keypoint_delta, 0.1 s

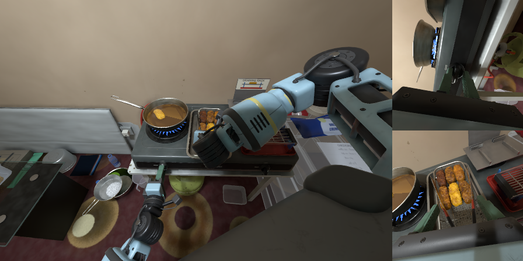R 62 424 353, 13 63 76, 99 0 -16, 87. L -142 555 264, 1 21 98, 1 98 -21, 24. Base. Head -24 49. Camera 1144, 0 75 66, 100 0 0

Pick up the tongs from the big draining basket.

R499517499500501499500501499 L501498491500507499500493502 B500500500
